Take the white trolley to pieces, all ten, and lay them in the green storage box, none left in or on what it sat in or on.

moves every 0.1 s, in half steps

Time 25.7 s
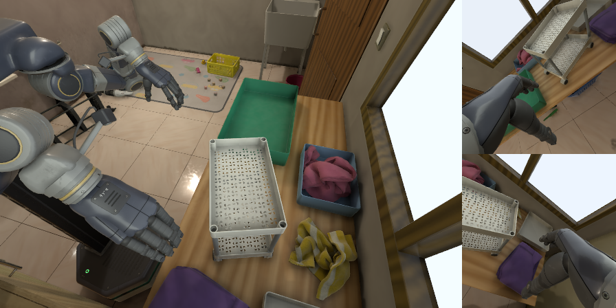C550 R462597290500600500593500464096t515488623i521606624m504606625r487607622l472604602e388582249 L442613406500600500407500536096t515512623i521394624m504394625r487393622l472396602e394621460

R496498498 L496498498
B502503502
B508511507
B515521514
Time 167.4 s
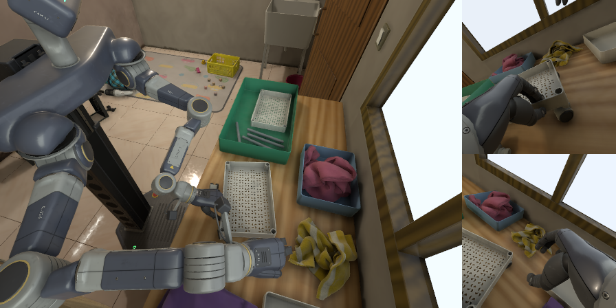C550 R522640293508594533600491501052t515513624i524580625m507580625r490540566l479539560e415606268 L493680330535591479406533489000t515461624i524449625m507447625r490460564l479461558e471628412

Lr500500497l501499497
L499498502503500499500t505467481i495518491m497516490r500500497l501499497
L499496502509500500500t505465480i496519490m496517490
L497490501511500501500t505464480i495521490m495519489r500500497l500500498
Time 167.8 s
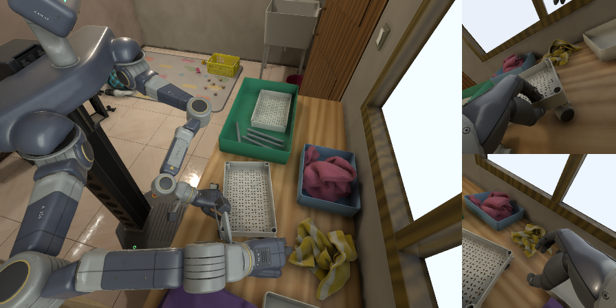C550 R522640293508594533600491501052t515513624i524580625m507580625r490540566l479539560e415606268 L493680330535592483406533491000t514459623i523448625m506447625r490460561l479460555e471628411

L498486499510500498500l500500498
L498482499507500499500
L499472502504500500500t506464479r500499497l500499498
L498458504
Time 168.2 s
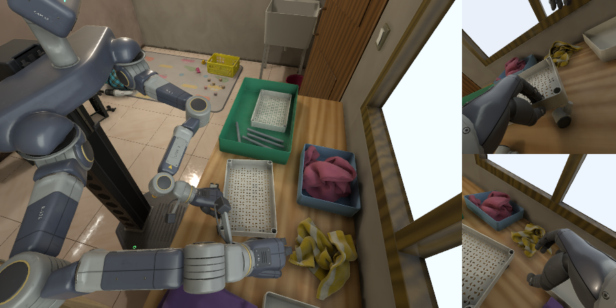C550 R522640293508594533600491501052t515513624i524580625m507580625r490540566l479539560e415606268 L493675330535593487406534492000t515460623i524449625m507447625r490459558l479459552e471625409

L498444504503500499500e506470496
L499440502505500498500e505464494
L499446502m497519488r500499499l500499499e503468493
L497462501503500499500
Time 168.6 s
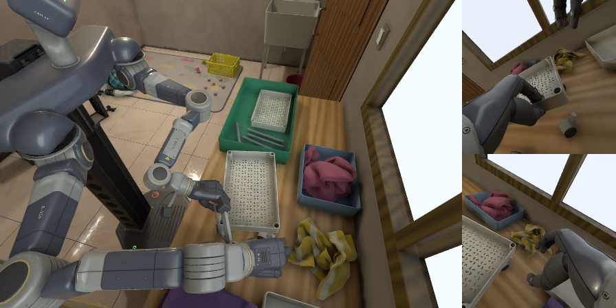C550 R522640293508594533600491501052t515513624i524580625m507580625r490540566l479539560e415606268 L493664330535593489406535493000t515460623i524450625m507447625r490459556l478458551e472619408

hold
Lr499498499
hold
hold
L496498503e497514501
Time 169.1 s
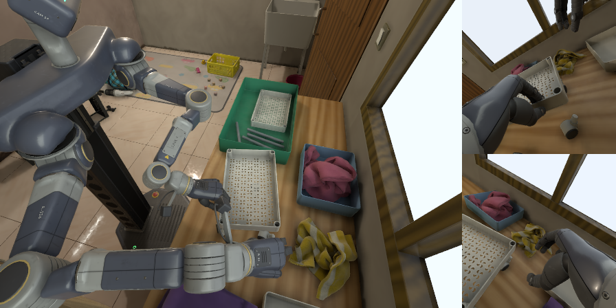C550 R522640293508594533600491501052t515513624i524580625m507580625r490540566l479539560e415606268 L493663330535593490406535493000t515460623i524450625m507447625r490457556l478458551e472618408

Le492542503
Le488556506
Le483560503
Le479558501
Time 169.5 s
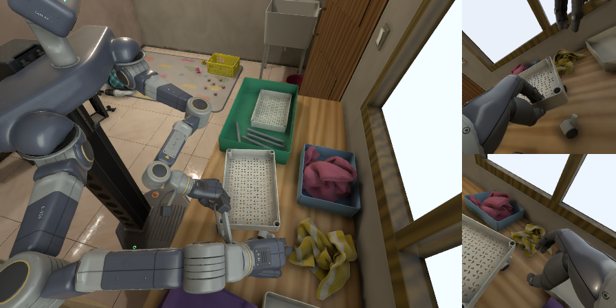C550 R522640293508594533600491501052t515513624i524580625m507580625r490540566l479539560e415606268 L493662330535593490406534493000t515460623i524450625m507447625r490457555l478458551e470628409

Le476556500
L497498501e470556497
Le467554495
Le465550494
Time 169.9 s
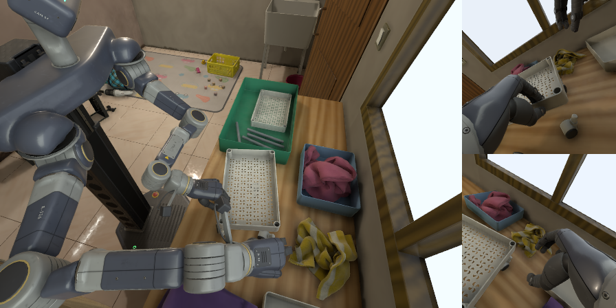C550 R522640293508594533600491501052t515513624i524580625m507580625r490540566l479539560e415606268 L493662330535593490406534493000t515460623i524450625m507447625r490457555l478458551e464641409

Le463546494
Le461542493
Le460540492
Le459536489
